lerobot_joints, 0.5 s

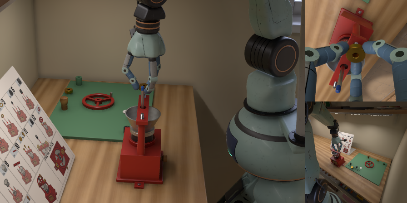R joints -31 2 112 -6 58 -142, 340 195 215, 1 -1 -100, -100 9 -1, 24, tips 0 -21 146, 17 9 146, -17 10 146. Torso joints 269. Base. Camera 312 1267 692, 0 -90 -44, -100 -3 4
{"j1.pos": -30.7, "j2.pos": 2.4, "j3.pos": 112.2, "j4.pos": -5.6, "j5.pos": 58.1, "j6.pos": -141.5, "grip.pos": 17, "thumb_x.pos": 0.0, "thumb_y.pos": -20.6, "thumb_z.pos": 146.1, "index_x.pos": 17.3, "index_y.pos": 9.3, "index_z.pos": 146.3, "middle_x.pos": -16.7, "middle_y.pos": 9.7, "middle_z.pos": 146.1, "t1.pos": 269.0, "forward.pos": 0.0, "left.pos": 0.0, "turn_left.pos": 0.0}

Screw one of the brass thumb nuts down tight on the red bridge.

{"j1.pos": -30.7, "j2.pos": 3.0, "j3.pos": 113.2, "j4.pos": -6.0, "j5.pos": 56.3, "j6.pos": -141.1, "grip.pos": 6, "thumb_x.pos": 0.0, "thumb_y.pos": -9.6, "thumb_z.pos": 141.1, "index_x.pos": 3.3, "index_y.pos": 2.8, "index_z.pos": 139.3, "middle_x.pos": -4.3, "middle_y.pos": 1.8, "middle_z.pos": 139.7, "t1.pos": 269.0, "forward.pos": 0.0, "left.pos": -0.1, "turn_left.pos": 0.0}
